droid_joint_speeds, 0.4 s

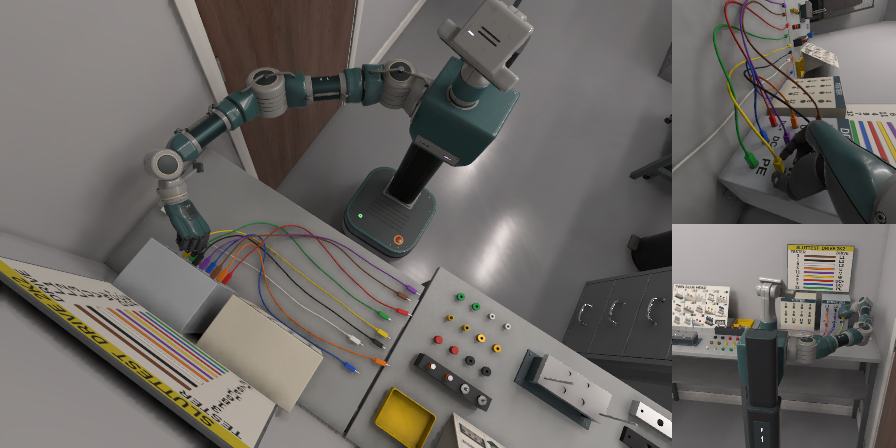R joints 87 54 -74 49 125 -68 -117, 713 -375 123, 68 1 -74, -1 100 0, 9, tips 15 30 124, 15 64 125, 7 43 71, -10 41 61, -22 39 57. Torso joints 598. Base. Camera 704 -1 1003, -28 -11 -95, -55 84 6

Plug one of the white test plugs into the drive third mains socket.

[0.14, 0.35, -0.18, 0.59, -0.12, 0.32, 0.53, 0.91, 0.000, 0.000, 0.000, 0.000, 0.000, 0.000, -0.001, 0.000, 0.002, 0.000, 0.000, 0.006, -0.001, 0.000, 0.003, -0.002, 0.000, 0.000, 0.000]
